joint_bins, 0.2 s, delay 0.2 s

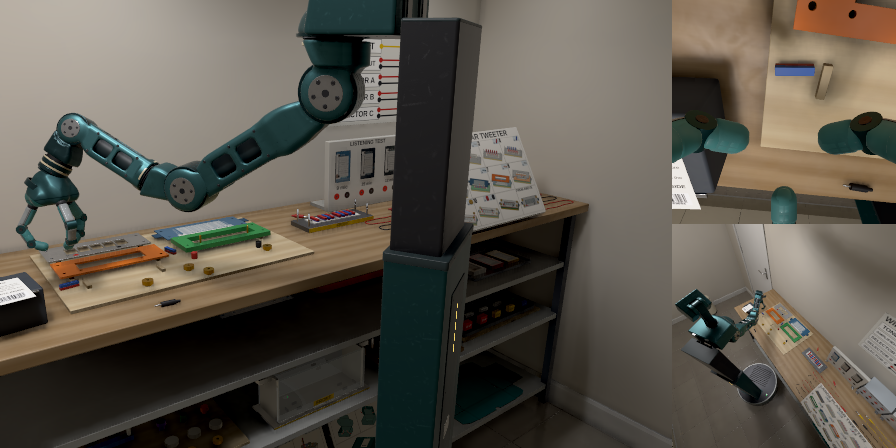R joints -11 50 69 22 -90 161, 615 158 110, -16 6 -98, -77 -64 9, 51, tips 0 -34 139, 29 17 139, -29 17 139. Torso joints 665. Base. Camera -324 936 503, 37 -88 -29, -92 -39 2

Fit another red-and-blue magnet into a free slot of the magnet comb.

130 121 122 129 139 121 88 128 128 128 128 128 128 128 128 128 128 128 128 128
